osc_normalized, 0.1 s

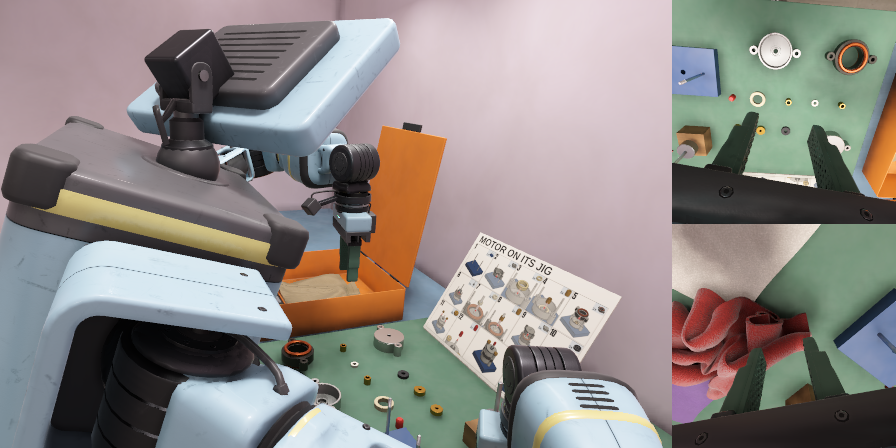R 457 -197 129, 10 13 -99, -79 61 0, 37. L 386 212 303, 0 0 -100, 16 99 0, 49. Base. Camera 31 -568 642, 37 89 -28, 93 -37 5

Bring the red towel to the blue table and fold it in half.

[0.014, 0.034, -0.062, 0.006, -0.011, 0.079, 0.33, 0.000, 0.000, 0.000, 0.000, 0.000, 0.000, 0.11, 0.000, 0.000, 0.000]
